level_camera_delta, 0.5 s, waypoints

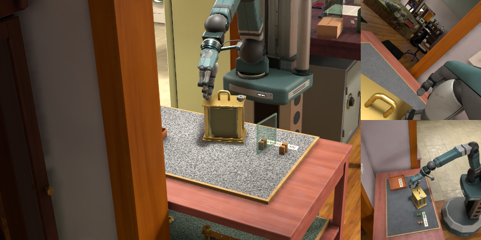R 47 718 1695, -9 97 -24, -35 -26 -90, 17, tips 16 25 124, 16 71 125, 6 44 74. Base. Camera 897, -2 43 90, 100 5 0

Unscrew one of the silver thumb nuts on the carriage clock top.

R491500513500502500503t500496501i500500500m500500500 B500500500
